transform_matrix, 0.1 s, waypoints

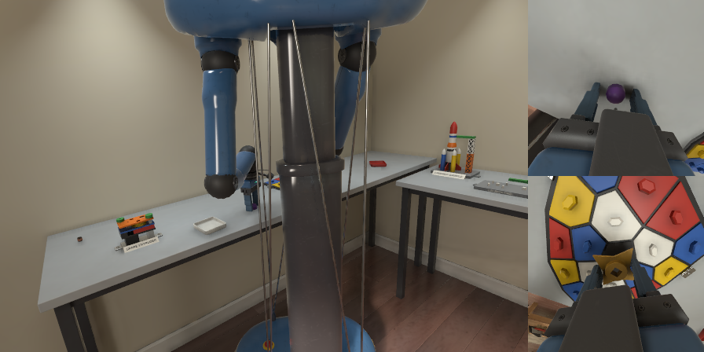R 561 -123 67, 0 0 -100, 97 -26 0, 54. L 281 152 14, 0 0 -100, 86 -51 0, 56. Base. Camera -838 179 445, 96 -7 -26, -10 -99 -8
right matrix: 0.262 0.965 0.003 0.561 0.965 -0.262 0.000 -0.123 0.001 0.003 -1.000 0.067; gripper: 0.054
left matrix: 0.505 0.863 0.003 0.281 0.863 -0.505 -0.003 0.152 -0.001 0.005 -1.000 0.014; gripper: 0.056
base: 0.000 0.000 0.000

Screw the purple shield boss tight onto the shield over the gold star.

right matrix: 0.262 0.965 -0.003 0.562 0.965 -0.262 -0.006 -0.124 -0.007 -0.001 -1.000 0.066; gripper: 0.044
left matrix: 0.505 0.863 0.003 0.282 0.863 -0.505 -0.003 0.153 -0.001 0.004 -1.000 0.015; gripper: 0.000
base: 0.000 0.000 0.001
